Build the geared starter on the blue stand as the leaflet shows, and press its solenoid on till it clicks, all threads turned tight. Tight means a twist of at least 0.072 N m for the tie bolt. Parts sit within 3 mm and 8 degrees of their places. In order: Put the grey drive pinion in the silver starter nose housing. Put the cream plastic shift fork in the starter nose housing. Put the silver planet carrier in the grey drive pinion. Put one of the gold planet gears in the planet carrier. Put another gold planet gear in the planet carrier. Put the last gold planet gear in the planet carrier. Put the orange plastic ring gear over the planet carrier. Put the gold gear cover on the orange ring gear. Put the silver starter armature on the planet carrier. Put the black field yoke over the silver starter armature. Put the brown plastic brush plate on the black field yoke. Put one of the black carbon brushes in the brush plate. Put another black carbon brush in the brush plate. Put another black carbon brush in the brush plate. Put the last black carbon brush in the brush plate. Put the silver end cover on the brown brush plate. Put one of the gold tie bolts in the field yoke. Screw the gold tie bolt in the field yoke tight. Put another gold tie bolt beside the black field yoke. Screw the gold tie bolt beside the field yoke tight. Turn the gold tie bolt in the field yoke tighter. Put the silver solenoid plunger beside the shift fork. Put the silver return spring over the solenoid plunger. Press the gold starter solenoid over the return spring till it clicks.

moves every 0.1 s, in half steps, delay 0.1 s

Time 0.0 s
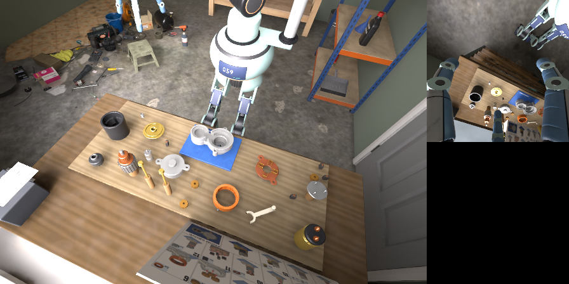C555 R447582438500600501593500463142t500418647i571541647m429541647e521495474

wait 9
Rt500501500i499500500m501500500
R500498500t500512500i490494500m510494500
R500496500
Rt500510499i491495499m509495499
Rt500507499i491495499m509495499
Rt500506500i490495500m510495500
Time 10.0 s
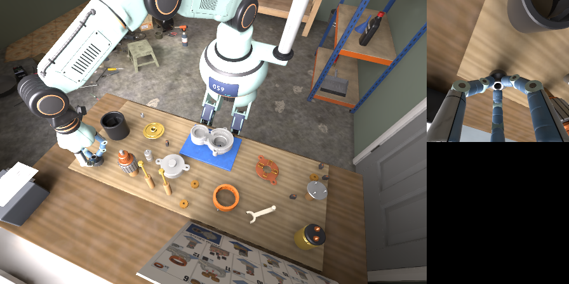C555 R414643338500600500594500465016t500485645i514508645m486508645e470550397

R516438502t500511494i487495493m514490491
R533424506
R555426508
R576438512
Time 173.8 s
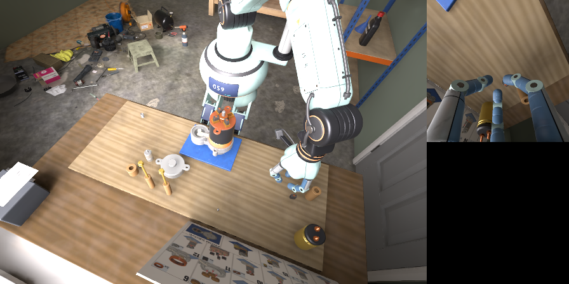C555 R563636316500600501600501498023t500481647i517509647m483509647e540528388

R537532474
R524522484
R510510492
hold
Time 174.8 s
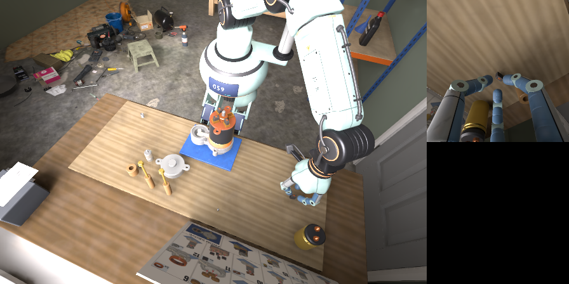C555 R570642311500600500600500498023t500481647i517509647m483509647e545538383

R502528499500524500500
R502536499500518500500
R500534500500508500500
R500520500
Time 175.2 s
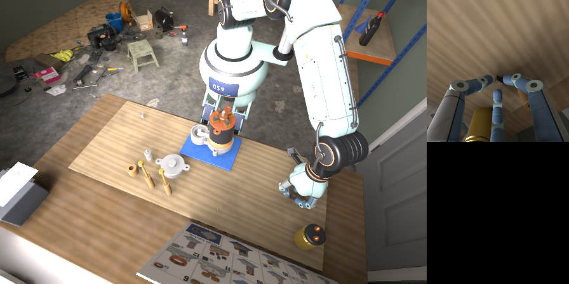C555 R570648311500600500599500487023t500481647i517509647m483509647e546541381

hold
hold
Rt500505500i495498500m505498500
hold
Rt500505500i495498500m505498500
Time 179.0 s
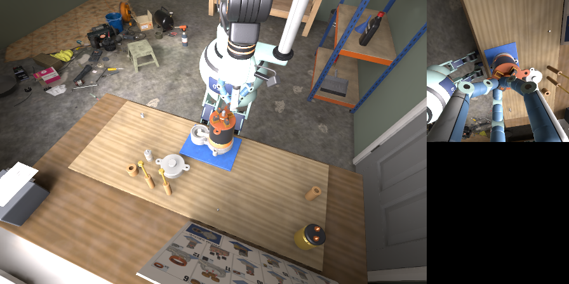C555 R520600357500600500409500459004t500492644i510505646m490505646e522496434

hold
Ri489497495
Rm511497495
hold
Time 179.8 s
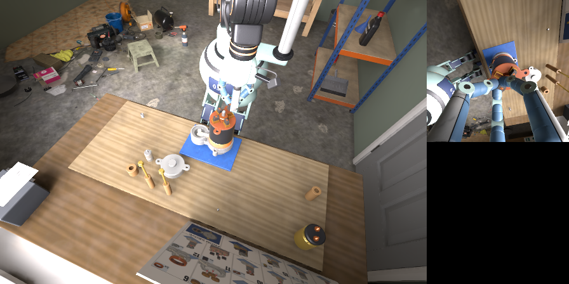C555 R520600357498600499408497460003t500493644i510504646m490504646e522496434

R505522502495500509500
R500518500i488497494
R497514499
R497508499
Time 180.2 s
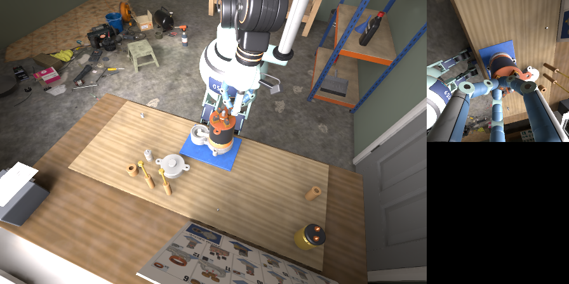C555 R521605357490599495409489460003t500493644i510504646m490504646e523496433

hold
R500500500
Rm511497494
Ri488498494
R500502500
R500506500
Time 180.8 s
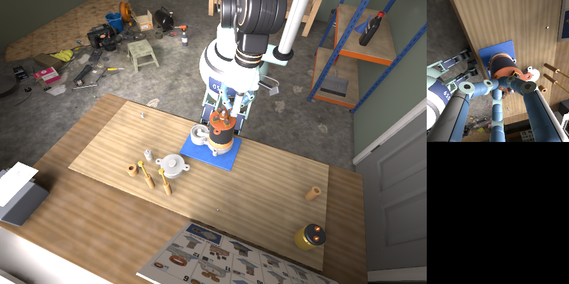C555 R521606357490599495409489460003t500493644i510504646m490504646e523496433

R500508500
R500506500m512498494
hold
Rm512498495
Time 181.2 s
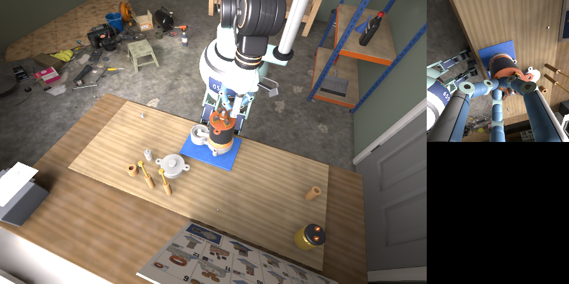C555 R521607357490599495409489460003t500493644i510504646m490504645e523496432

hold
hold
R498498501
R499494503
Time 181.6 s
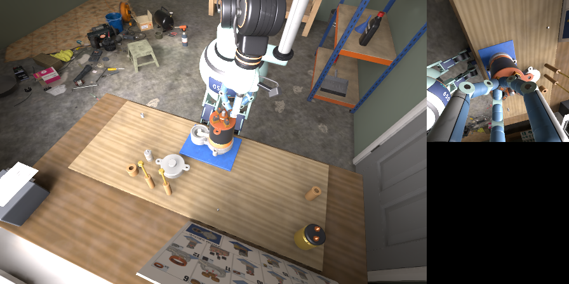C555 R521607357490599495409489460003t500493644i510504646m490504646e523496432

R499494503m512497494
hold
hold
hold
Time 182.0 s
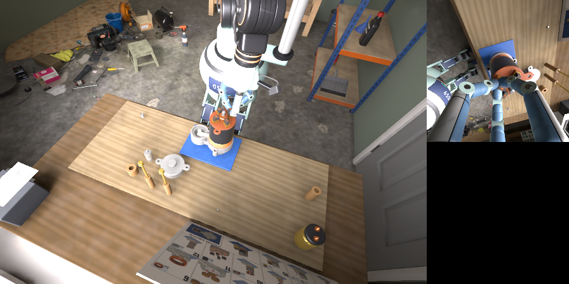C555 R521606358490599495409489460003t500493644i510504646m490504646e523496433

R499502498
R499504498
R499506498t500502499
R500506500
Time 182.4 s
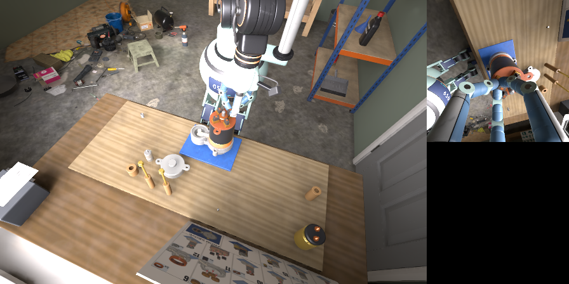C555 R521606357490599495409489460003t500493644i510504646m490504646e523496433

R500504500
Rm513498494
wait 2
R500502500t500503498i490495494m510495494
R500506500
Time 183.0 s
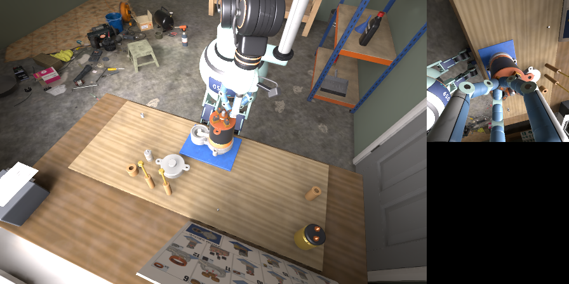C555 R521607357490599495409489460003t500493644i510504646m490504646e523496432

R500508500
hold
hold
Rt500503499i492497496m508497496
Rt500501500i497499499m503499499
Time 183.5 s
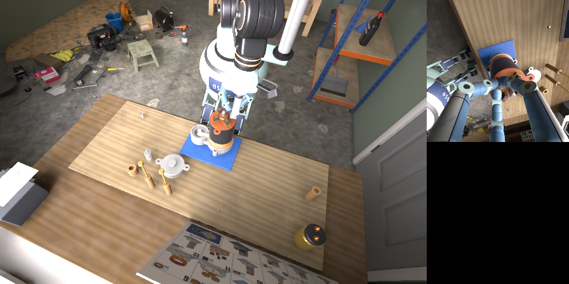C555 R521608357490599495409489460003t500492644i510503645m490503645e523496432

Rt500499500i501501500m499501500
Rt500497500i503502500m497502500
Rt500496500i503502500m496502500
hold
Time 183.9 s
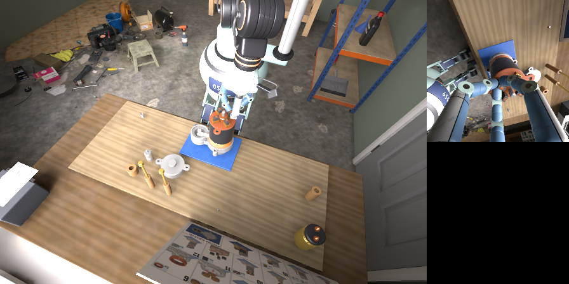C555 R521608357490599495409489460006t500491644i512504646m489504645e523496432

Rt500497500i502502500m498502500
Rt500496501i501502500m498502501
R502498499t500496502i501503501m499503501
R502490499t500496502m499502501
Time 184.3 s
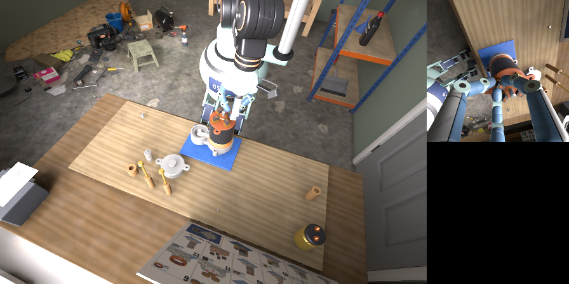C555 R521608357490599495409489460015t500486645i515507646m486507646e523496432

R500480500
R500478500m499501500
R500482500t500499500
hold
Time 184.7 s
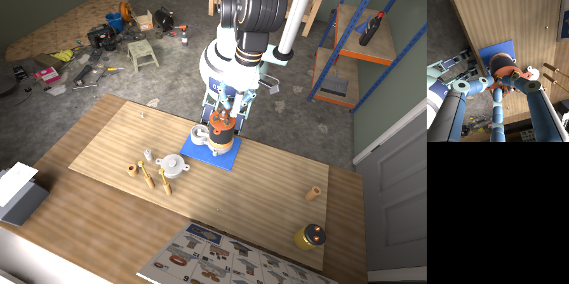C555 R521604357490599495409489460018t500483646i515508647m485508646e523496433

hold
R500500500
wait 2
R492486497t500488501i511507500m490506501
R481472490t500476501i521513500m479512501
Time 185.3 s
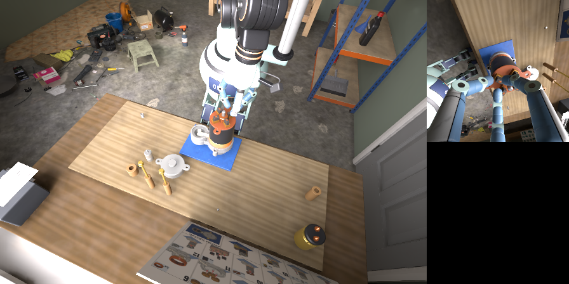C555 R521604357490599495409489460019t500482646i515508647m484509646e523496434

R456470477501502497500t500468500i528517500m472516500
R434476465502506495500
R418488458502506495500
R408498455502506495500
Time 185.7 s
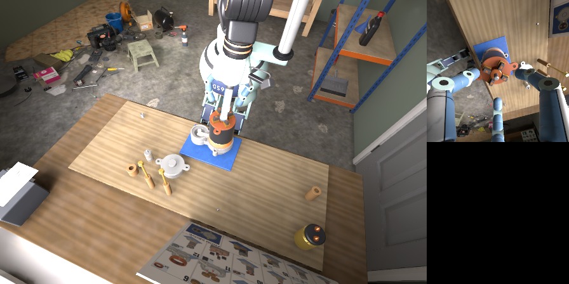C555 R512598353493600496408492462078t500452647i540523647m460523647e521496432

R408506454502506495500
R408512454503506497500
R413526456503504497500
R418544458501504497500
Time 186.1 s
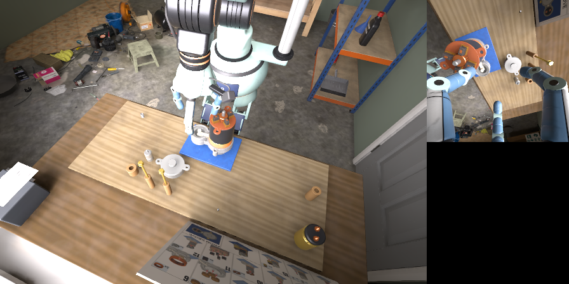C555 R495598344497600498406496465087t500448647i545526647m455525646e515502421

R434566466501504497500
R451582475499504498500
R471586486
R487578495
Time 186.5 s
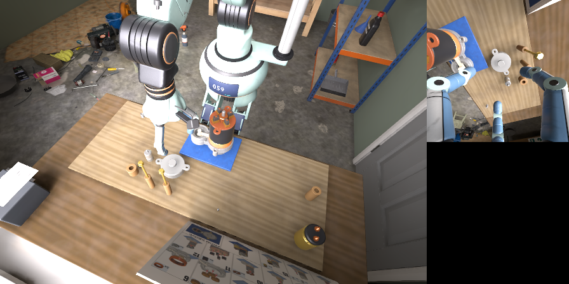C555 R478612336500600500405500469088t500448647i545526647m455526646e506511408

R497558499500500500500
R500538500
R500518500
hold
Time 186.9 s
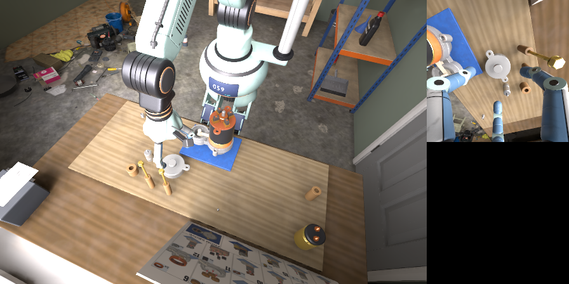C555 R476625335501600500405501469088t500448647i545526647m455526646e504516403

hold
hold
hold
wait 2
R501518502500502500500
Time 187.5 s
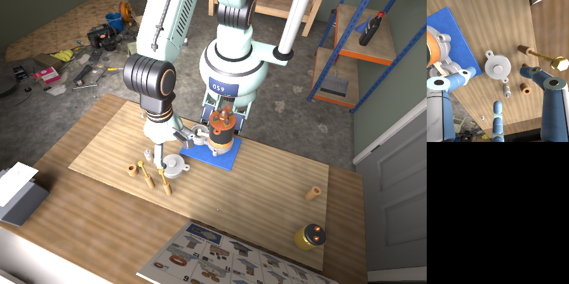C555 R476626335501600500405500469088t500448647i545526647m455526646e504516402

R499534503
R499542503501502502500
R498546501
R500546500
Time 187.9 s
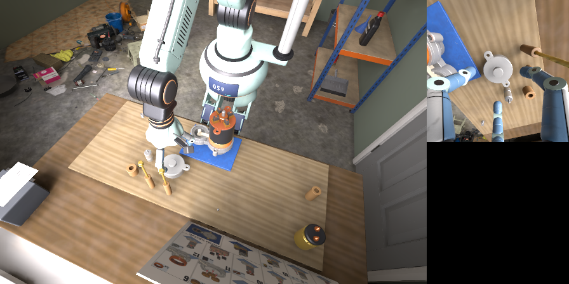C555 R476633335500600500405500470088t500448647i545526647m455526646e503519400

R500546500
R500546500
R501544502
R501540502
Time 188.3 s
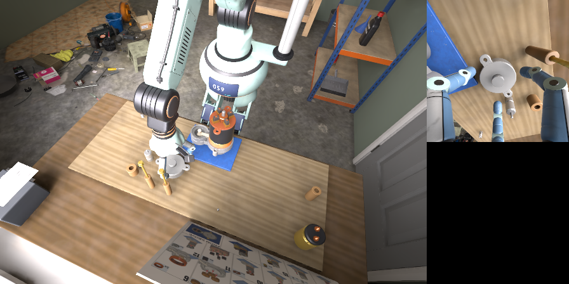C555 R476643335500600500405500470088t500448647i545526647m455526646e501523396

R500534500
R500520500
hold
hold
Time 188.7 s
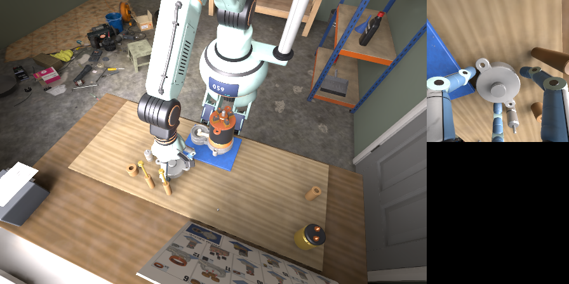C555 R476649335500600500405500470088t500448647i545526647m455526646e500527394

hold
Rt500505500i496497500m505498500
hold
Rt500505500m505498500
Rt500505500i496498500m504497500
Rt500505500i496498500m504497500
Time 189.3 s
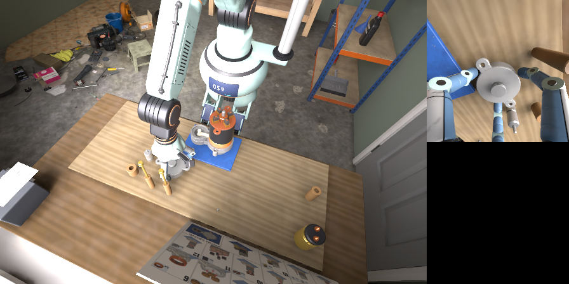C555 R476649335500600500405500470080t500452647i542524647m459524646e500527394

Rt500505500i496498500m500499500
Ri495497499m505497499
Rt500511498i485492497m515492497
Rt500519495i476486493m525486493
Rt500521495i474485492m527485492
Rt500520495
hold
Ri474486492
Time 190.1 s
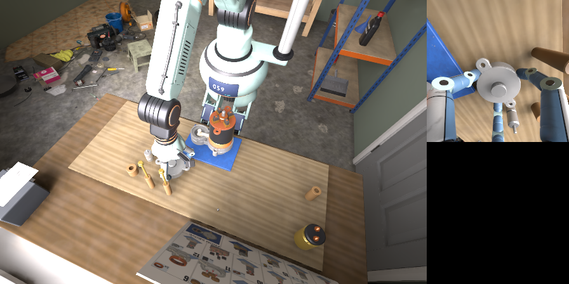C555 R476649335500600500405500470072t500457646i539522647m462522646e500527394

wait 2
R500482500
R500460500
R500434500
R500414500
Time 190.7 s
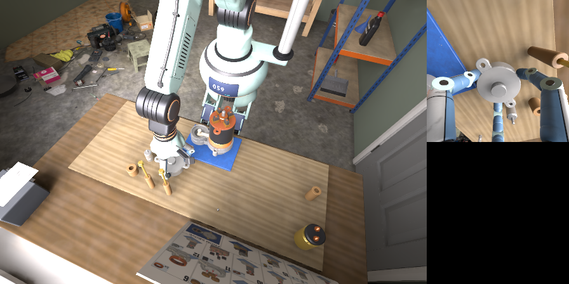C555 R476643335500600500405500470072t500457646i539522647m462522646e501525395

R502400499
R504396500499496498500
R513398505500486500500
R525400514502472499500
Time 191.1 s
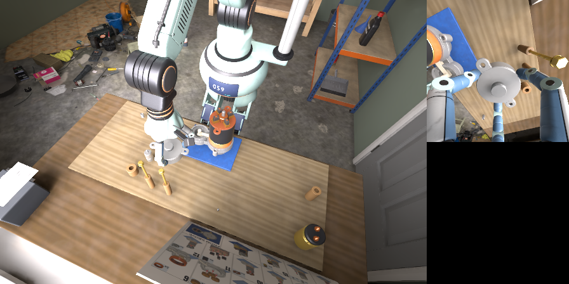C555 R477624335500600499405500469072t500457646i539522647m462522646e504515403

R543410521502454499500
R559420528500438500500
R573436535500424500500
R583452539500412500500
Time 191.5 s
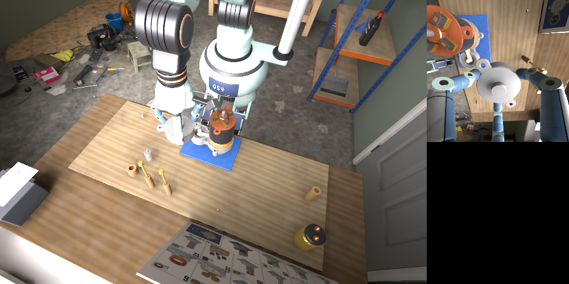C555 R485605340500600499420499440072t500457646i539522647m462522646e511506415

R589462543503406501500i473487492
R589468543503406501500
R584476541502412499500
R571484536502424499500
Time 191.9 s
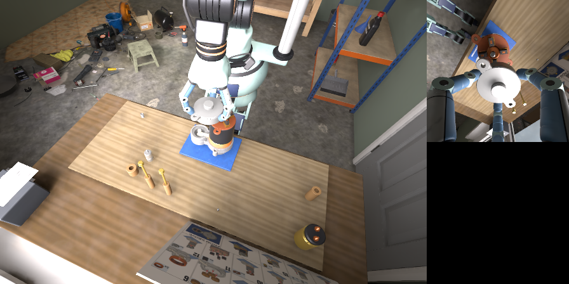C555 R504595349499600499476499403072t500458646i538522647m461522646e519498427

R547502524502450499500
R522516512501476497500
R507514501
R502504499500498500500
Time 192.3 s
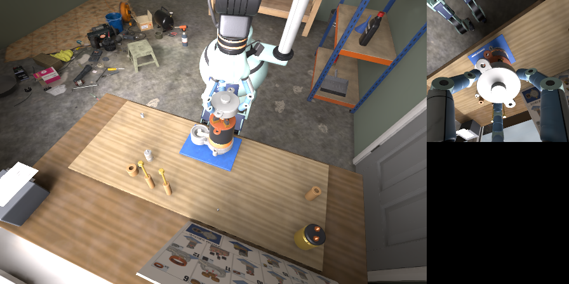C555 R515596355500600500515500401072t500458646i538523647m461522646e521496433

R500500500
hold
hold
hold
hold
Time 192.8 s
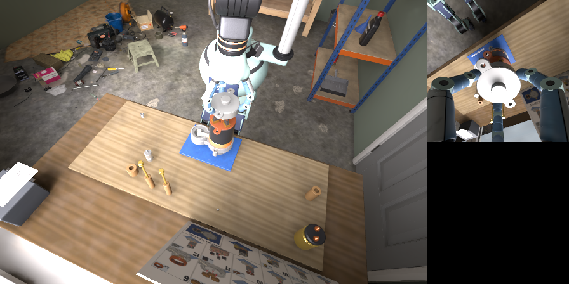C555 R515596354500600500516500401072t500458646i538523647m461522646e521496433

R499510503
R498522505498498501500
R500524504
R501520502
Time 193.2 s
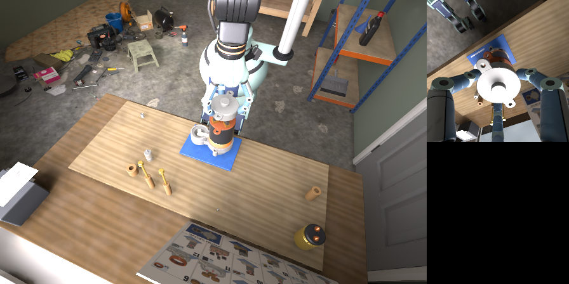C555 R514598355499600499516499401072t500458646i538523647m461522646e521496432

R500512500
Rm527486492
hold
hold
R500502500i474485492m526485492
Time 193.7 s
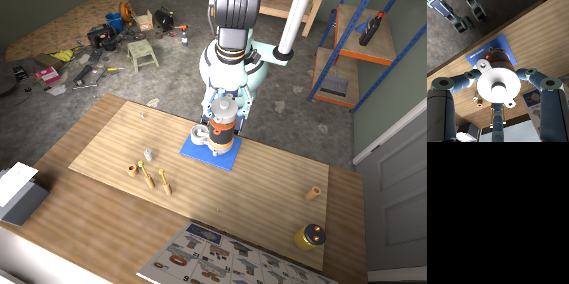C555 R514601355499600499516499401072t500458646i538523647m461522646e521497431

R500506500
R500510500
R500510500
R500510500
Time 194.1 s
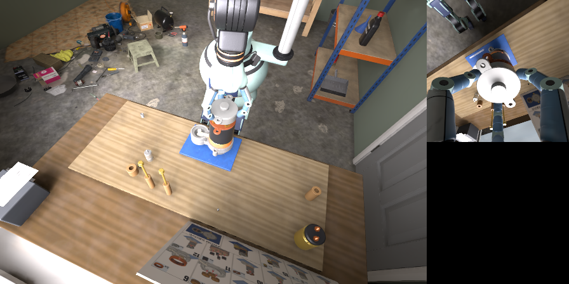C555 R514603355499600499516499401072t500458646i539522647m461522646e521497431

R500510500
R500510500
R500510500
R500510500
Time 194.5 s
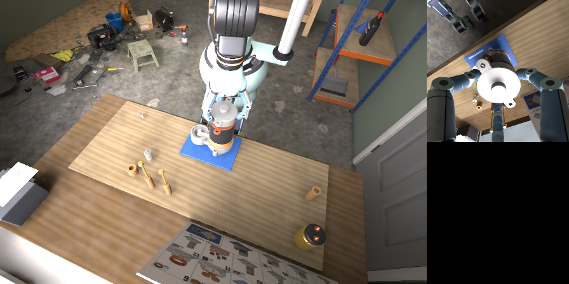C555 R514605355499600499516499401072t500458646i539522647m461522646e521497429

R500510500
R500508500
hold
hold
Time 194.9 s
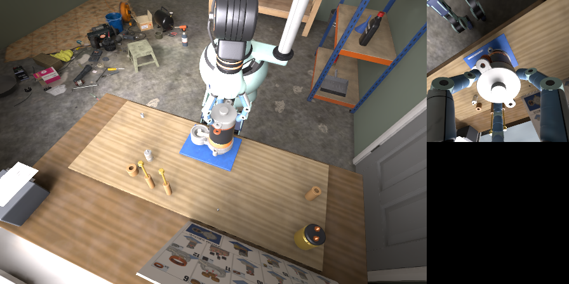C555 R514607355499600499516499401072t500458646i539522647m461522646e520498428

Rt500518495i479488494m522487493
Rt500511499i482490497m517490497
Rt500493504i500500504m501499504
Rt500473504i516509504m482510504
Rt500464500i530518500m474516501
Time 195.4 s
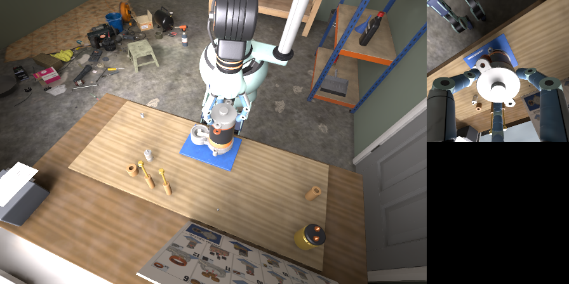C555 R514607355499600499516499401076t500454649i540523649m460523649e520498428

Rt500472497i528516497m472517497
Rt500486497i518511496
Rt500494498m491505497
Rt500496499
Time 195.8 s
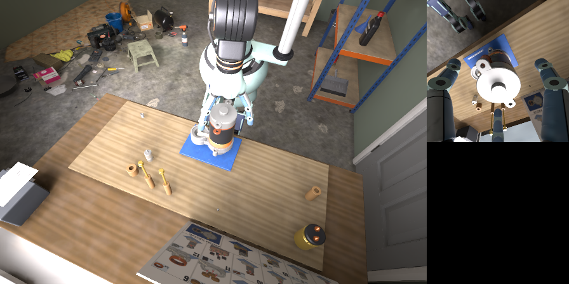C555 R514607355499600499516499401142t500420648i569540648m431540648e520498428

Rt500497499
R500492500t500511500i491495500m509495500
R500476500t500513500i490494500m510494500
R497464499t500511499i492495499m509494499
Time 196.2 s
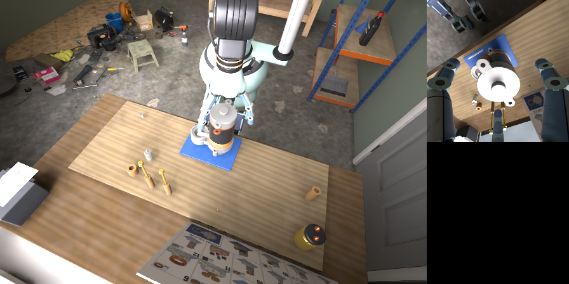C555 R514606355499600499516499401136t500424648i566538648m434538647e521498429

R493462494t500507499i493496499m509495499
R484470487t500506500i492495499m510494500
R473482483t500505500i491495500m511494500
R468494479t500506500i490494500m511494500
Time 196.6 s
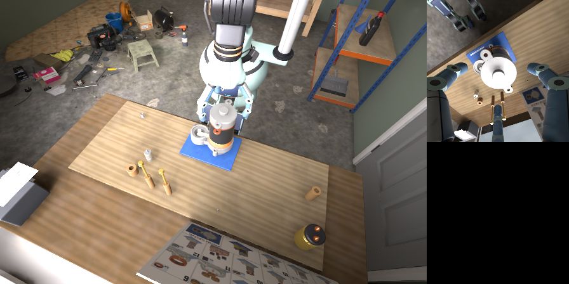C555 R512599353499600499516499401111t500435647i555532647m446531647e521497431

R467498477t500507500i490494500m510494500
R467502477501500502500t500508500i490494500m510494500
R468504479t500508500i490494499m510494496
R468506479t500508500i490494495m510494492
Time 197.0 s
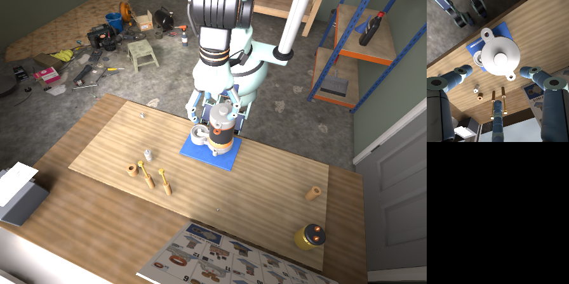C555 R505598348499600499517500401087t500443647i544525647m459524646e519499427

R468506479t500508500i490494491m512493487
R466508479500500500500t500508500i488493488m511494490
R468508479t500512495i490494491m510494494
R468508479t500512491i490495495m509495498
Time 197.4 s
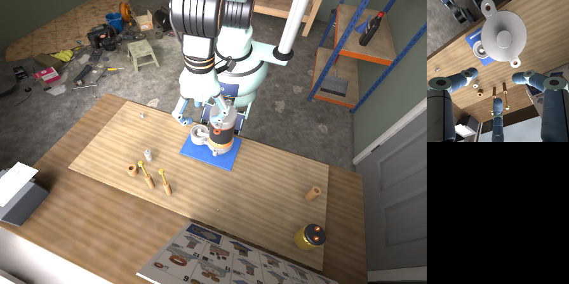C555 R498600344499600500517500401062t500452647i531518638m472516635e516501421

R468508479t500511488i491495498m505497499
R468510479t500512490i494497499m505497499
R468510479t500510494i495497499
R468510479t500508498m503498500
